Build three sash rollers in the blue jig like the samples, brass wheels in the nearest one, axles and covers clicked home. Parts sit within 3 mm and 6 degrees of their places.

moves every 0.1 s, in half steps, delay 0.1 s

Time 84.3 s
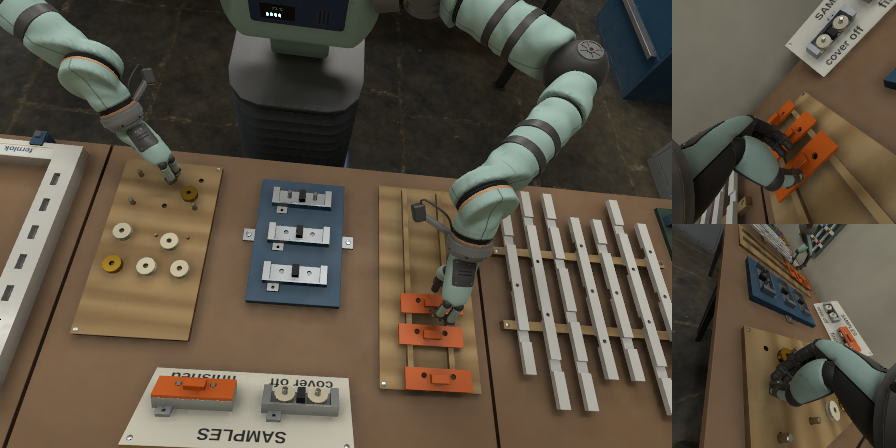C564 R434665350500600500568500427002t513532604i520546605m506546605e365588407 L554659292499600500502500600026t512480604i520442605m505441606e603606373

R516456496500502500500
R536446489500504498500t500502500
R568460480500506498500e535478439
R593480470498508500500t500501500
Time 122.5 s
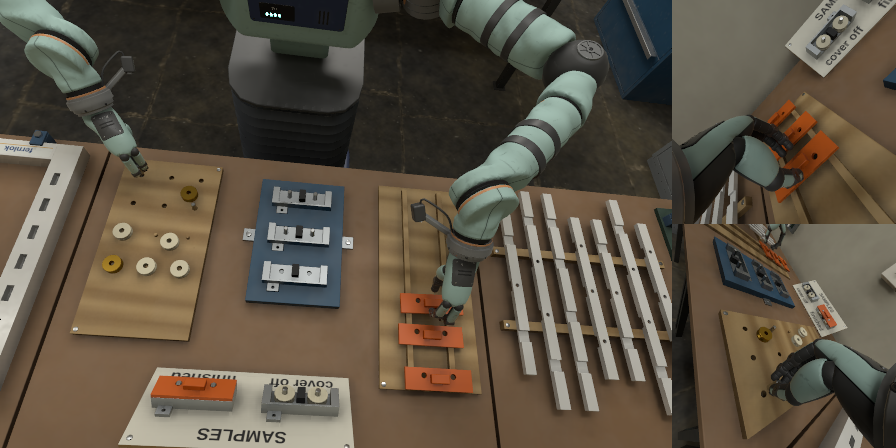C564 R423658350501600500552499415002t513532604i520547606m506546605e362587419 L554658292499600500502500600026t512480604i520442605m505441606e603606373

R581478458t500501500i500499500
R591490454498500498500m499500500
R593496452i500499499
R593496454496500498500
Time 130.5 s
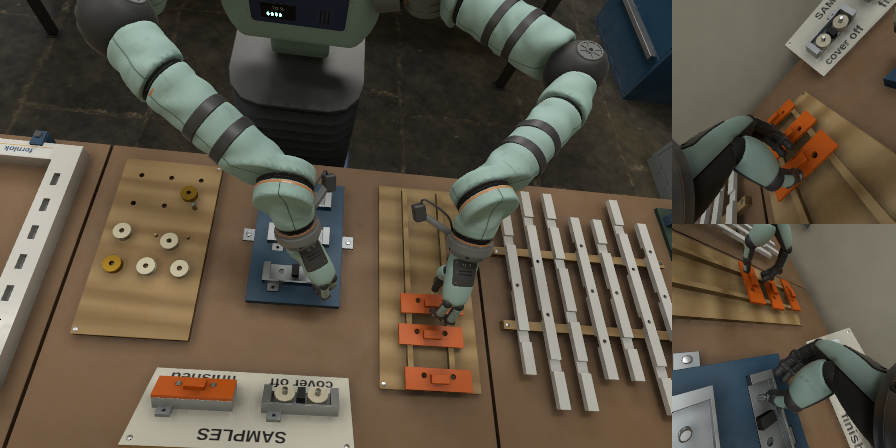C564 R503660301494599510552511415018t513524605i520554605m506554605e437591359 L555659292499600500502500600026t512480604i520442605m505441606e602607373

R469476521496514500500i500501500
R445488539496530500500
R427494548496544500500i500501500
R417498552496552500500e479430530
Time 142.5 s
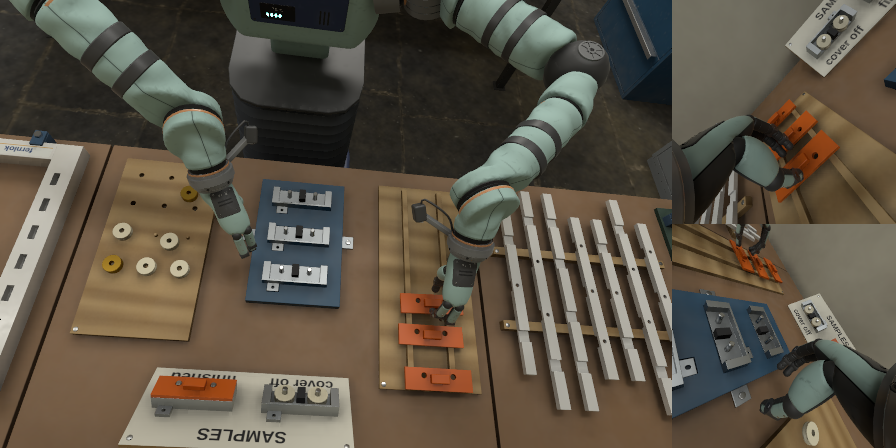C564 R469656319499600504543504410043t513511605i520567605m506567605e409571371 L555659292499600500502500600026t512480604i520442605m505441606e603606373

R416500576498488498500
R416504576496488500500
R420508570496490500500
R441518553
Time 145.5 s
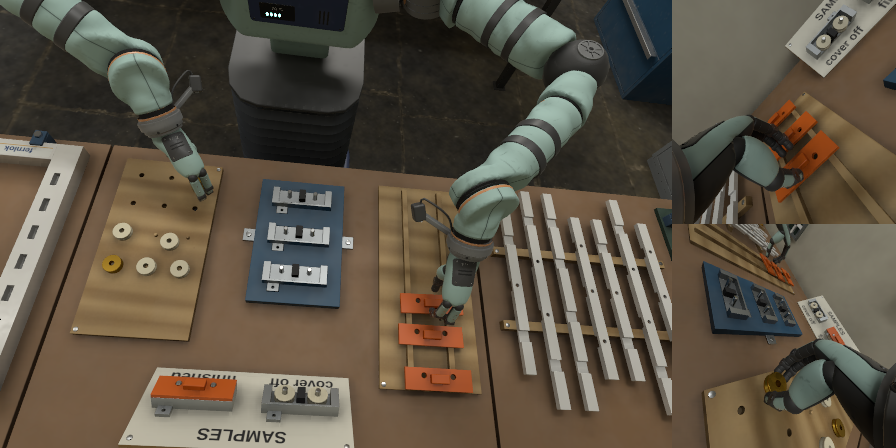C564 R451658341501600500552499415023t513521605i520557605m505556605e384573387 L554658292499600500502500600026t512480604i520442605m505441606e603606373

R608498503e594492436
R608498503
R608496505
R606496506
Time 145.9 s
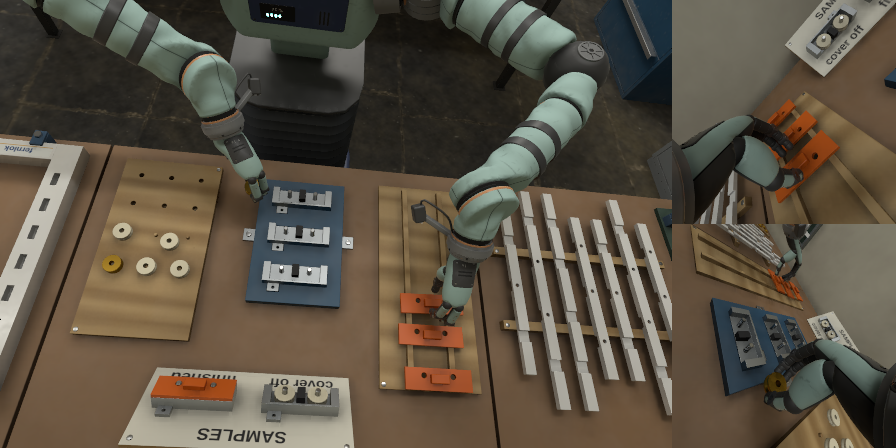C564 R474657341500600500552500415023t513521605i520557605m505556605e404571373 L554659292499600500502500600026t512480604i520442605m505441606e603606373

R600498504
R582500502
R558502501e562504489
R528500503e532504495
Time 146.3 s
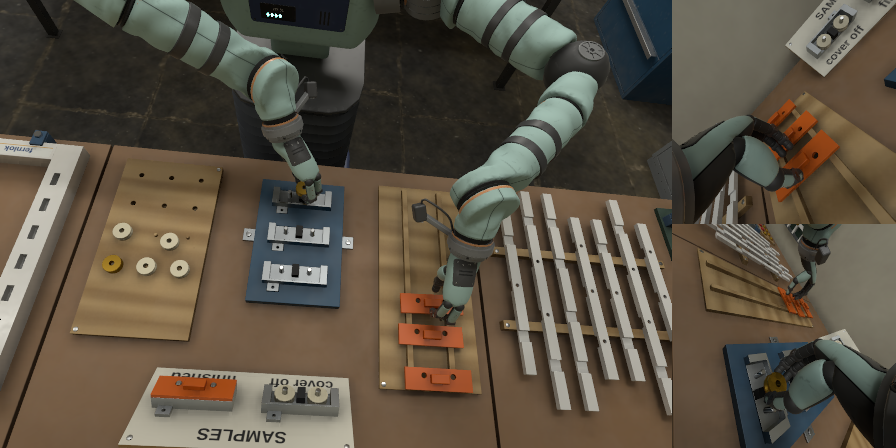C564 R497657342500600500552500415023t513521605i520557605m505556605e424572366 L555659292499600500502500600026t512480604i520442605m505441606e603606373

hold
hold
hold
hold
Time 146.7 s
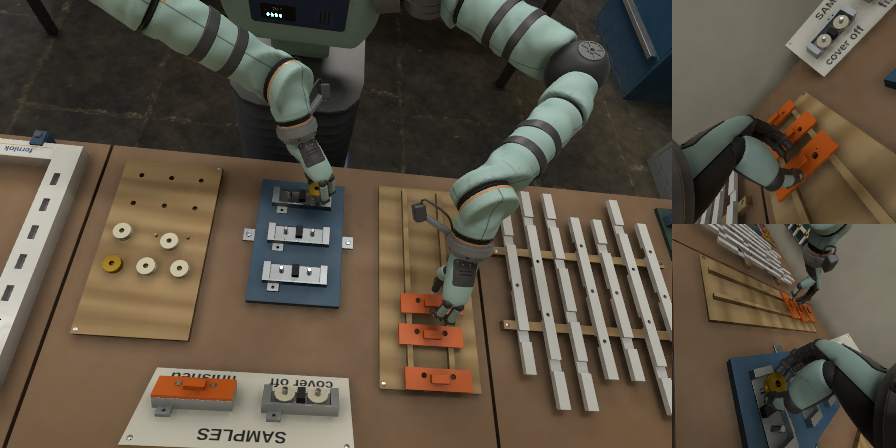C564 R503657342501600500552500415023t513521605i520557605m505556605e428572366 L554659292499600500502500600026t512480604i520442605m505441606e603606373

hold
Rt499512497
hold
hold
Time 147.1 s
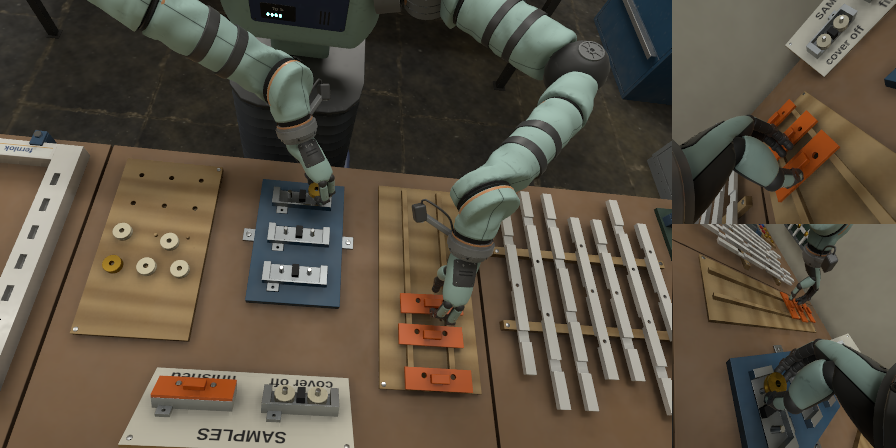C564 R503657342501600500552500415023t513521605i520557605m505556605e428572366 L555659292499600500502500600026t512480604i520442605m505441606e603606373

hold
R498500502
R498506502
R498506502
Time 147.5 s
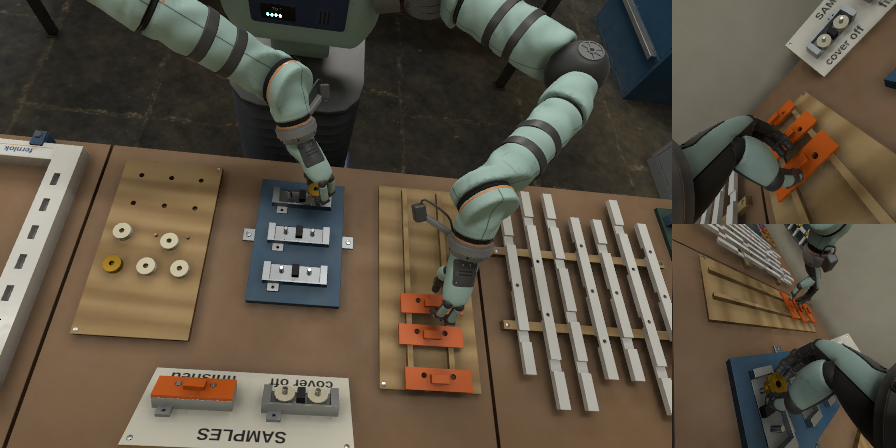C564 R503657342501600500552500415023t511521605i520557605m505556605e428572366 L555659292499600500502500600026t512480604i520442605m505441606e603606373

R498504504
R498504504
R498504502
R498504502
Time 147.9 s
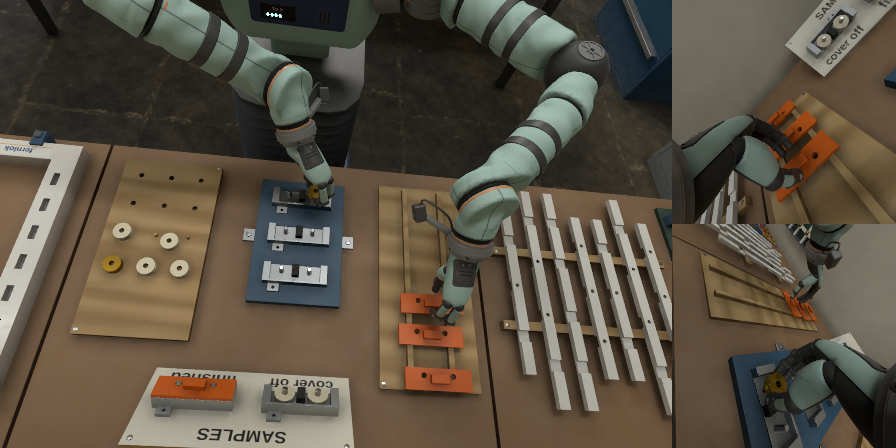C564 R503659342501600500552500415023t511521605i520557605m505556605e428574365 L555659292499600500502500600026t512480604i520442605m505441606e603606373

R498502502t502512497
R498500502
hold
hold
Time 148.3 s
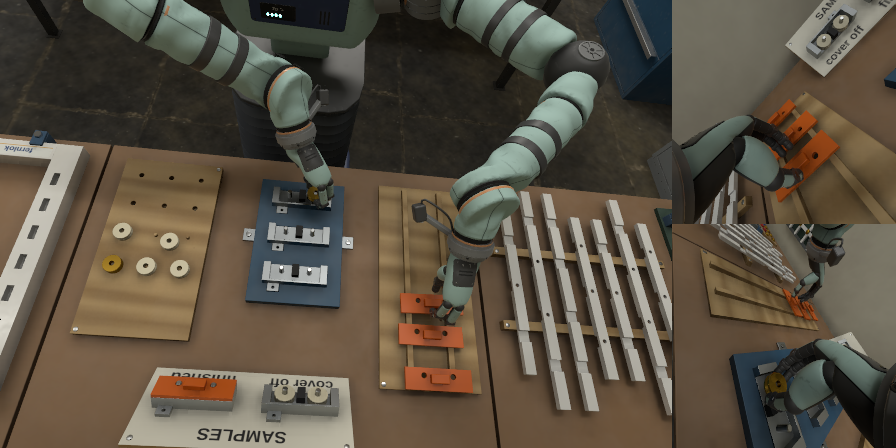C564 R503661342501600500552500415023t512521605i520557605m505556605e428575365 L555659292499600500502500600026t512480604i520442605m505441606e603606373

R498498504t501509498i500495499m500495498
R498500504t500503500i500498500m500498500
Rt500499500i500501500m500501500
R498496502t500499500i499501500m500502500
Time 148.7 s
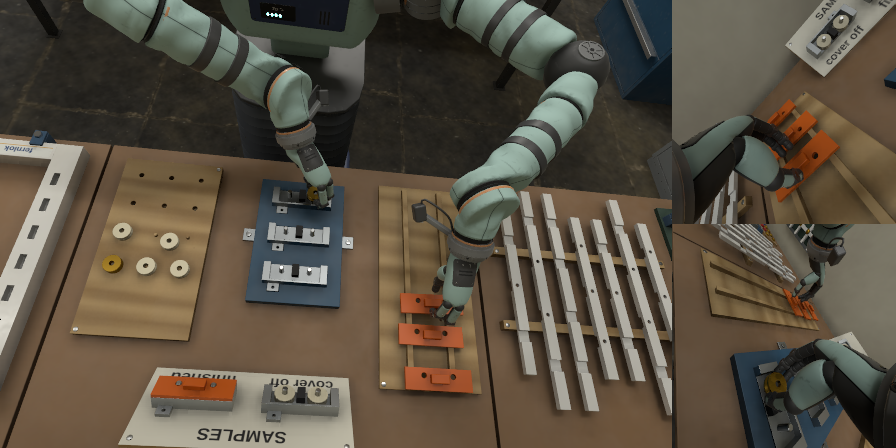C564 R503661342501600500552500415024t512520605i520557605m505556605e428575365 L555659292499600500502500600026t512480604i520442605m505441606e603606373

R498490502t500498500i500502500m500503500
R498482502t500498500i500503500m500503500
R498478502t500495500i500506500m500506500
R494478500t500493500i500507500m500508500
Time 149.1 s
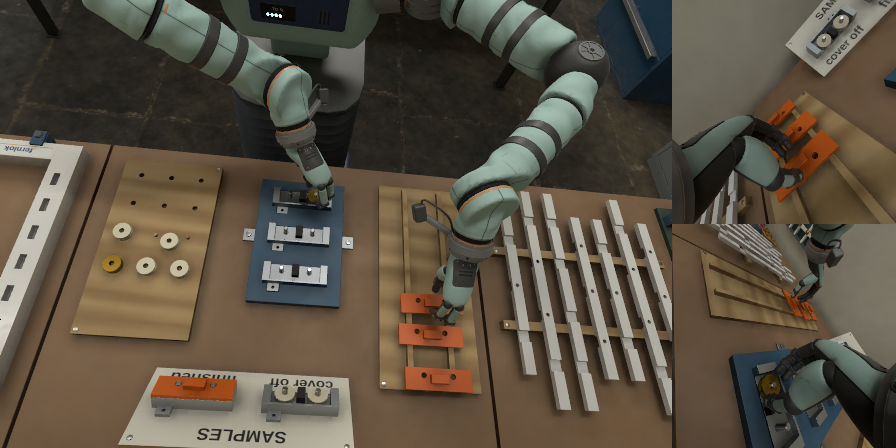C564 R503659342501600500552500415028t512518605i520559606m505559606e428574365 L555659292499600500502500600026t512480604i520442605m505441606e603606373

R468484489t500495500
R437490477500502502500
R415496468500506502500
R407498464500506500500e428506516
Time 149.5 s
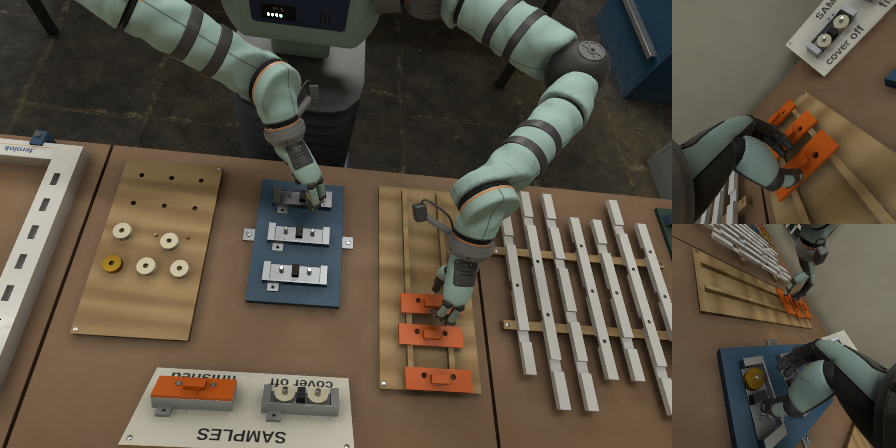C564 R496656339500600500552500414041t512512605i520566606m505566606e421572367 L555659292499600500502500600026t512480604i520442605m505441606e603606373

R405498462500506500500e427502522
R405496462500506500500
R405496462500508500500
R405498462500508502500
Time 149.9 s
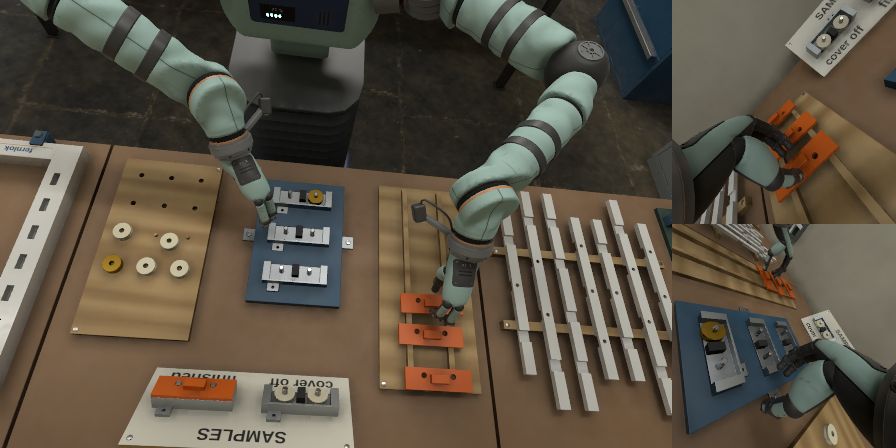C564 R476656330501600500548500412041t512512605i520566606m505567606e405572372 L555659292499600500502500600026t512480604i520442605m505441606e603606373

R405498462500508502500
R405498462500508500500
R405498462500508500500e463504525
R405498462500506500500e469502523
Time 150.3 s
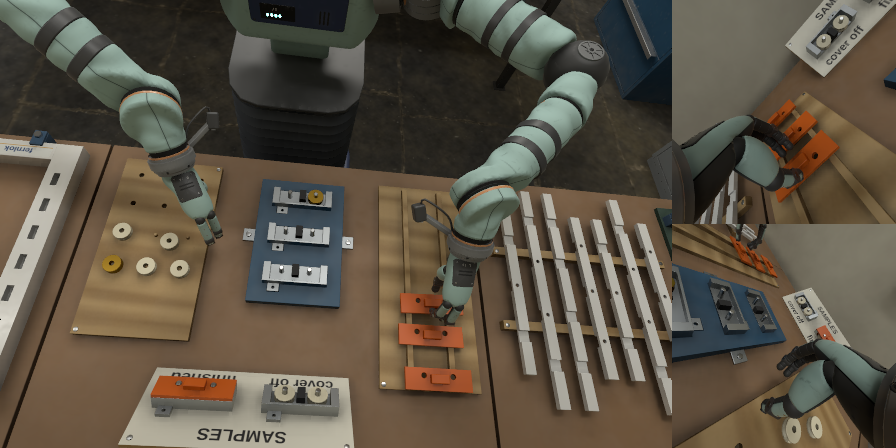C564 R457656322500600500543500410041t512512605i520566606m505567606e392574379 L555659292499600500502500600026t512480604i520442605m505441606e603606373

R407496462500506502500e461522521
R407498462500506502500
R405500462498506500500
R411504464498506500500
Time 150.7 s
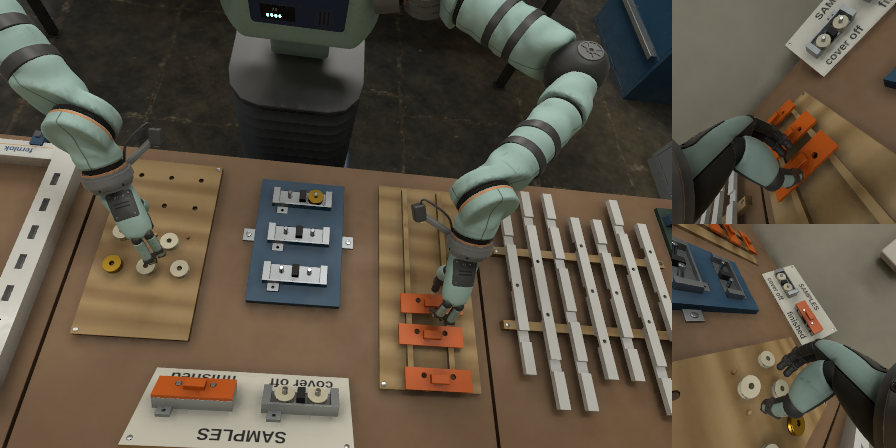C564 R434657312501600501538501408041t512512605i520566606m505567606e383578384 L554659292499600500502500600026t512480604i520442605m505441606e603606373

R435516474500504502500
R462524487500502502500
R484516496498502502500
hold
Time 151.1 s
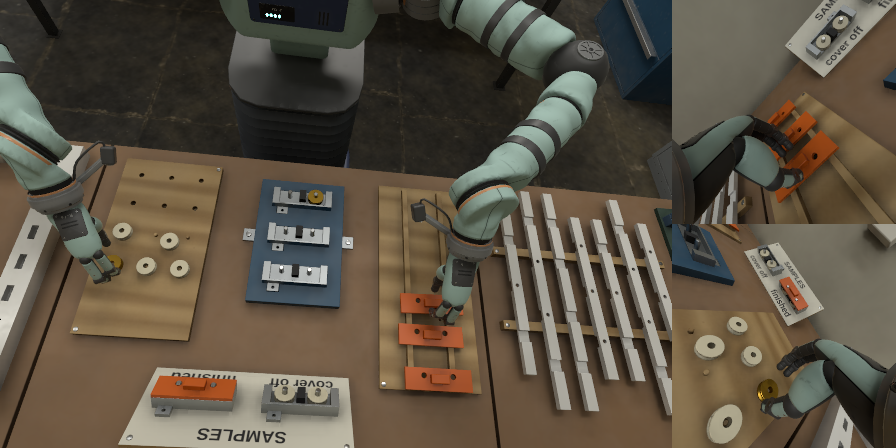C564 R419660306501600501535500406041t512512605i520566606m505567606e379583386 L554659292499600500502500600026t512480604i520442605m505441606e603606373

hold
hold
hold
R500498502
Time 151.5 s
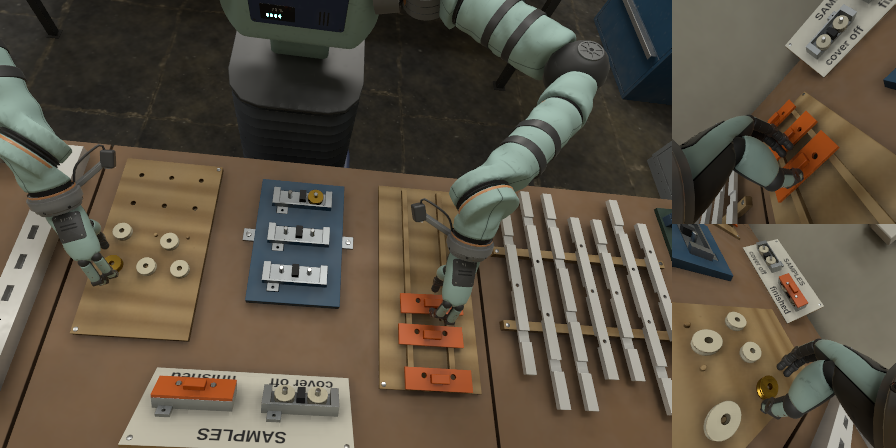C564 R418661306500600500535500406041t512512605i520566606m505567606e379583386 L554659292499600500502500600026t512480604i520442605m505441606e603606373

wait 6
R502496502
hold
R502496504
hold
hold
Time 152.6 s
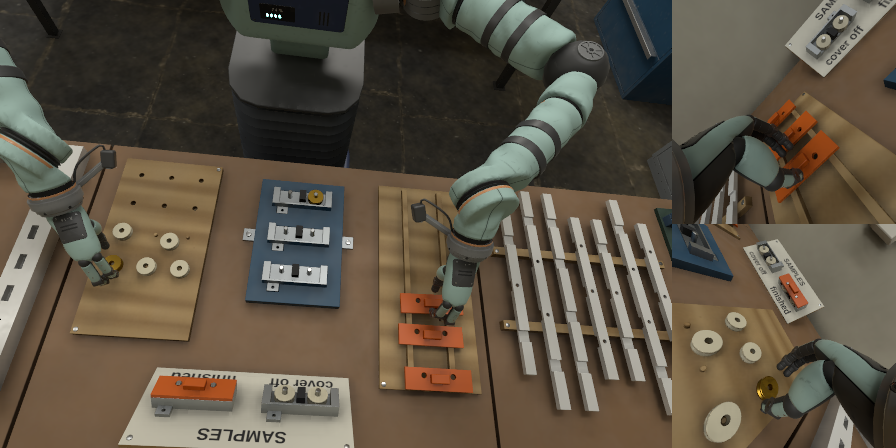C564 R419661306500600500535500406041t512512605i520566606m505567606e379583386 L554659292499600500502500600026t512480604i520442605m505441606e603606373

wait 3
R502506502t501507500i500494500m500494500
R502514502
R500516504t501508500i500494500m500494500
R500514504t500506500i500494500m500494500
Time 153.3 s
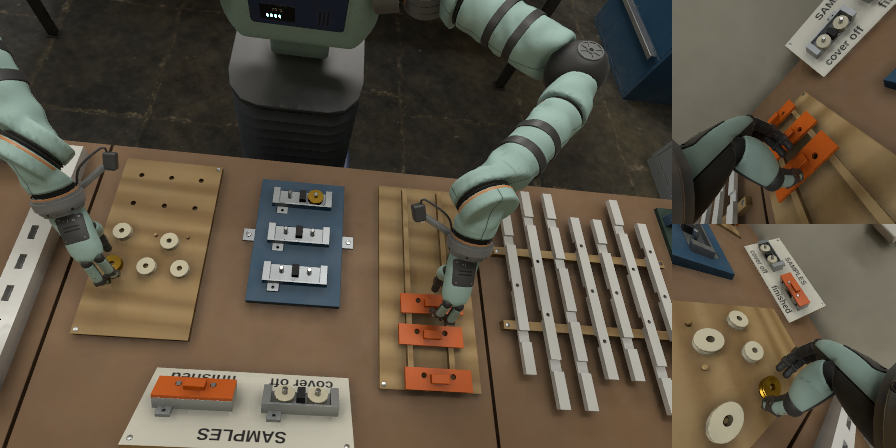C564 R419663306500600500535500406033t513516605i520562606m505563606e380584385 L554659292499600500502500600026t512480604i520442605m505441606e603606373

R500510502t500505500i500494500m500494500
R500504502t500505500i500494500m500494500
Rt500504499i500498499m500498499
Rt500509497i499497498m500497498
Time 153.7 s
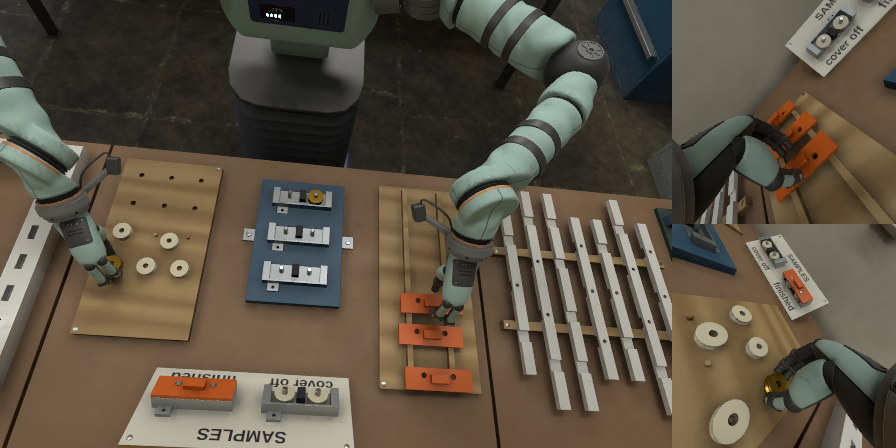C564 R419665306500600500535500406025t513520605i520557606m505558606e380585384 L554659292499600500502500600026t512480604i520442605m505441606e603606373

Rt501513496i499496498m500496497
Ri499495499m500495498
R500496502
R500488502
R504478504i499494499
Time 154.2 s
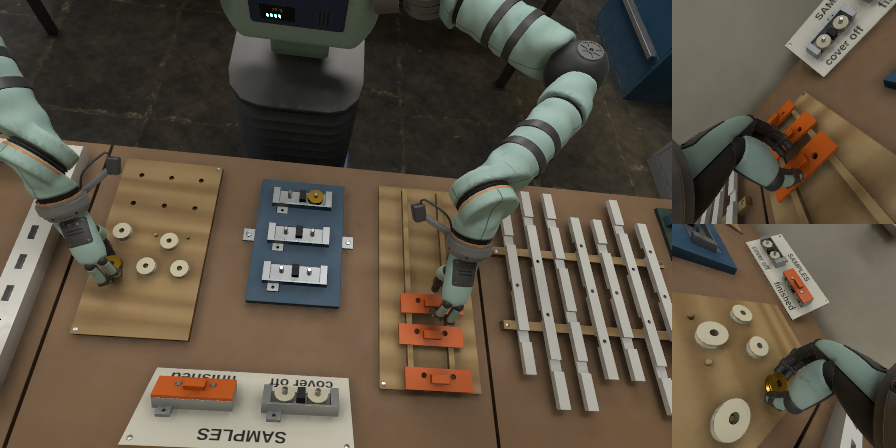C564 R419665306500600500535500406023t513522604i520557605m505558605e380585384 L554659292499600500502500600026t512480604i520442605m505441606e603606373

R518460512e506478504
R537450523e512470502
R563462535e520468496
R585482546
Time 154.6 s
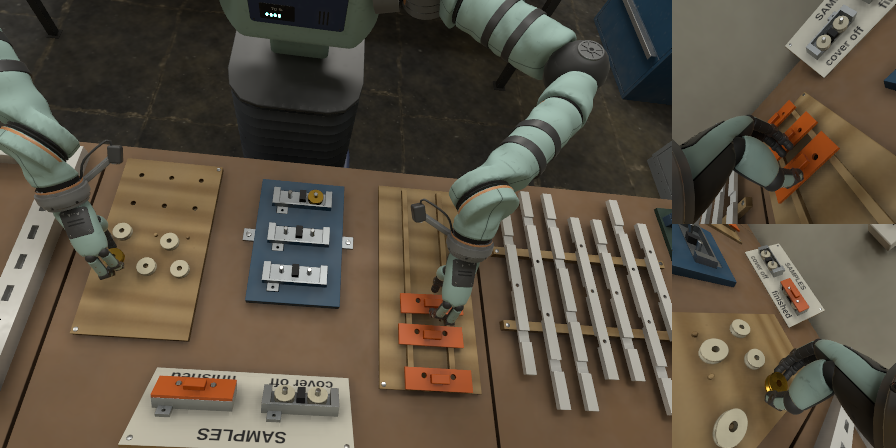C564 R421660307500600500534500406023t513522604i520557606m505558605e380580386 L554658292499600500502500600026t512480604i520442605m505441606e603606373

R595492548
R597496550
R595498552502500498500
R595498552
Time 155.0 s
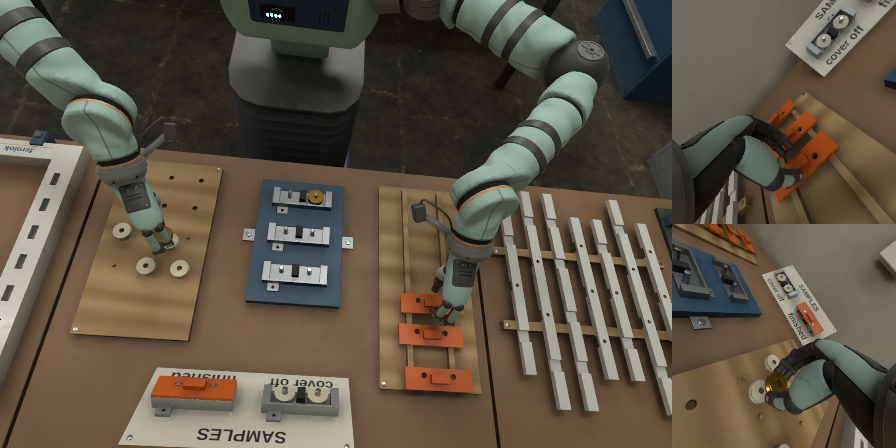C564 R440656316500600500535500406023t513522604i520557606m505558605e386575383 L554659292499600500502500600026t512480604i520442605m505441606e603606373

R595498552
R595496550e561488463
R595496550e571486464
R595498550
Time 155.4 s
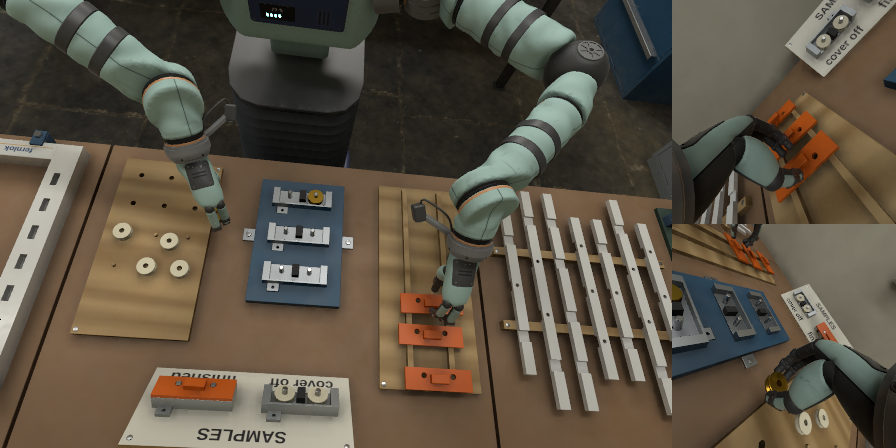C564 R461656327500600500534500406023t513522604i520557606m505558605e397573376 L554659292499600500502500600026t512480604i520442605m505441606e603606373

R593498550
R589498548
R571500540
R549502529
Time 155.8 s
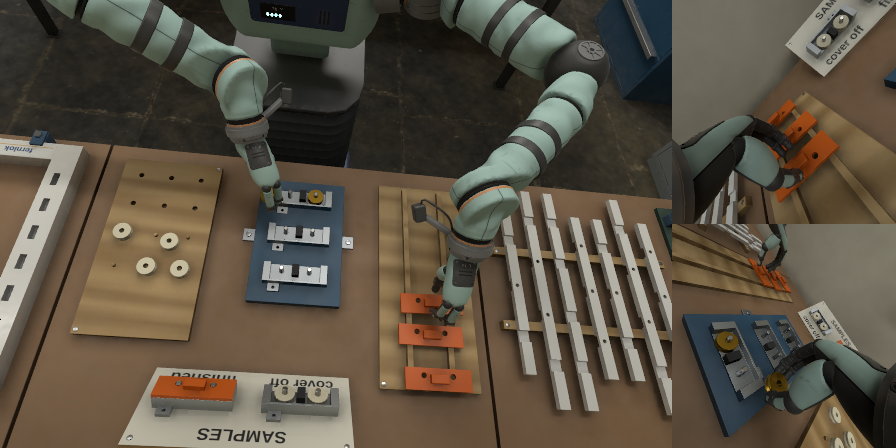C564 R482656338500600500534500406023t513522604i520557606m505558605e414571369 L555659292499600500502500600026t512480604i520442605m505441606e603606373

R524500517
R506498506
hold
hold
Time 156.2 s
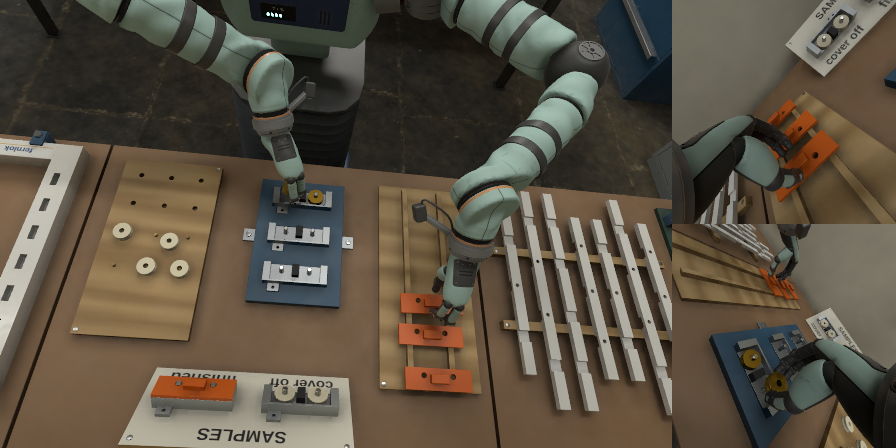C564 R491657343500600500534500406023t513522604i520557606m505558605e421571367 L555659292499600500502500600026t512480604i520442605m505441606e603606373

hold
hold
R496498502
hold
R496496502
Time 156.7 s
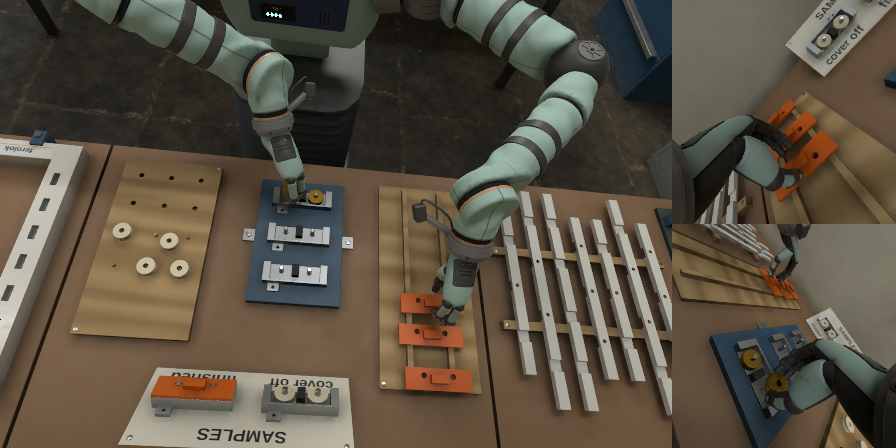C564 R491657342500600500535500406023t513522604i520557606m505558605e421571367 L555659292499600500502500600026t512480604i520442605m505441606e603606373

hold
hold
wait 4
R498502502
R500508502498500500500
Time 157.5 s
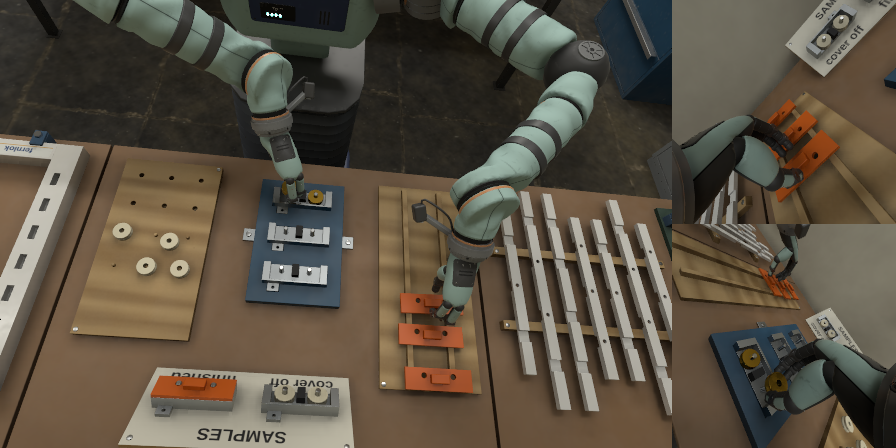C564 R491657342500600501535500406023t513522604i520557606m505558605e420571367 L555659292499600500502500600026t512480604i520442605m505441606e603606373

R500508502
R498506504
R498504504
R498502502
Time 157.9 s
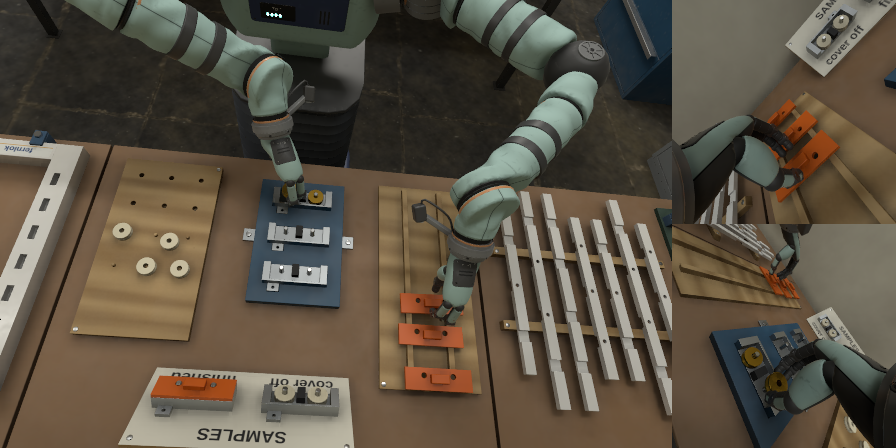C564 R491659342500600500535500406023t513522604i520557606m505558605e421573366 L555659292499600500502500600026t512480604i520442605m505441606e603606373

R498502502
R498502502
R498502502
hold
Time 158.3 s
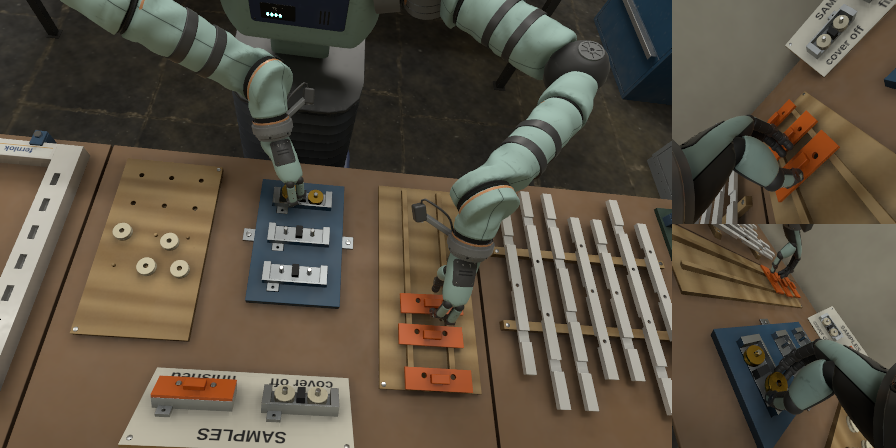C564 R491661342500600500535500406023t513522604i520557606m505558605e421574366 L555659292499600500502500600026t512480604i520442605m505441606e603606373

hold
hold
Rt501505499i500497499m500497499 L498504502t501494500i500505500m500506500
R498500502t500499500i500499500m500499500 L498512502
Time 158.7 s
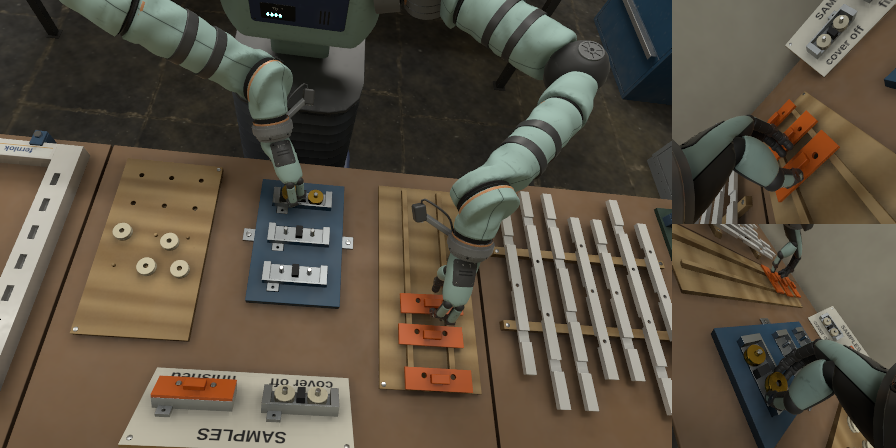C564 R491661342500600500535500406023t513522604i520557606m505558605e421574366 L555659292499600500502500600026t512480605i520442605m505441606e603606373

Ri500501500m500501500 L498512504i500505500
R500496502t500499500i500502500m500502500 L498510504t500495500i500505500m500505500
R498490504t500499500i500503500m500503500e506492504 L498506502t500497499i500502500m500502499
R498484504t500498500i500503500m500504500 L500502502t500499500i500502500m500503500
